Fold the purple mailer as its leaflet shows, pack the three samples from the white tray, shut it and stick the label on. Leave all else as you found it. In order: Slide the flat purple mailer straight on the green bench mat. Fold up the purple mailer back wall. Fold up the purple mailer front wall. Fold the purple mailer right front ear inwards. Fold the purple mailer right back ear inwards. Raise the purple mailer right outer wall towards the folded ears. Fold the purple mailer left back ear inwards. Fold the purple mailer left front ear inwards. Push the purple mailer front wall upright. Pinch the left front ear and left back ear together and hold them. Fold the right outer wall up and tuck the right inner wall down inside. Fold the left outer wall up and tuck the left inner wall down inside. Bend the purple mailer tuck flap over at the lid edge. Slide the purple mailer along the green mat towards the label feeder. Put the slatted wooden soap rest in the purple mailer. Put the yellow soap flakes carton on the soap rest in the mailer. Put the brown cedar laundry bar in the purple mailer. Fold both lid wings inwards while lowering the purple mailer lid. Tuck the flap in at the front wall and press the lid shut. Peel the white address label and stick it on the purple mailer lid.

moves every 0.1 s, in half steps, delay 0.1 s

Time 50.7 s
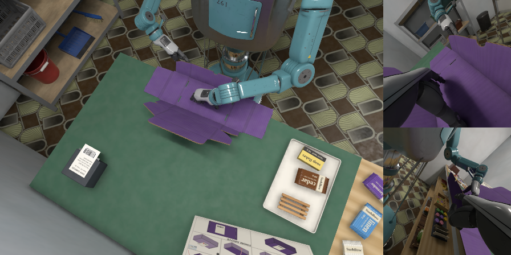C571 R459746413514598486569480430000t526583587i527643597m505540564e449704502 L492744355500600499593500462071t515511623i515392623m506456575e580706367

R442496513512500512500e470486496 Lt503508497i500501500
R450496494507500507500e469494482
R462500466500498498500e470508464 Li501502501
R476502444495496493500 Li501503501
R488502437491496492500
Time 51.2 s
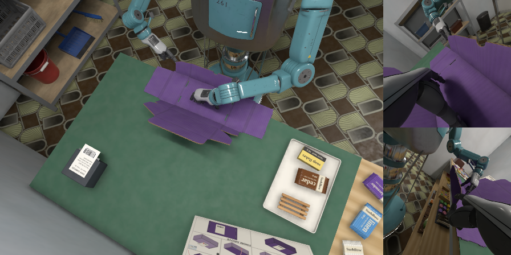C571 R445745413508599493571489430000t526583587i527643597m505540564e441702499 L492744355500600499593500462073t515512623i515392622m506456575e580706367

R502504435491494492500i498500500 Li501504501
R515504436493492493500i496500500 Li501505502
R524502439497488495500 Li501507502
R533502445496486497500i496501499 Lt503505498i501509503
R544502453498484498500i498501499 Lt503505497i501511503
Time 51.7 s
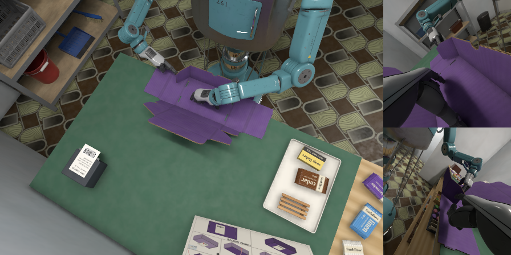C571 R446745397515598488575481437000t526583587i525643597m505540564e436707483 L492744355499600499593500462074t515514622i515393623m506456575e580706367

R552500461500482500500i501501498 Li501513504
R558502473500480500500i504501499 Li501514504
R560510487500478500500i507501499e517514473 Lt502501499i501516504
R555516502500482500500i507500500 Li501516504
R544516515500488500500i506498502 Lt502499500
